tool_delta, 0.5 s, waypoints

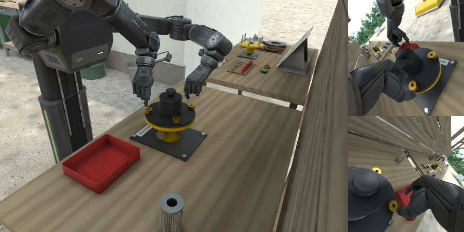R -78 396 763, 0 100 -1, -7 -1 -100, 22, tips 12 16 104, 12 63 105, 5 37 62, -8 34 56, -18 33 50. L 86 397 825, -1 100 1, 78 0 63, 21, tips 12 -16 104, 12 -63 105, 5 -37 62, -8 -34 55, -18 -33 50. Base. Camera 572, 2 51 86, 100 -4 0

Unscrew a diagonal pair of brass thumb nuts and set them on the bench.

R504490501501500506501t500500500i500500500m500500499r500500499l500500500 L493490500500499508501t500500500i500500500m500500499r500500499l500500500 B500500500
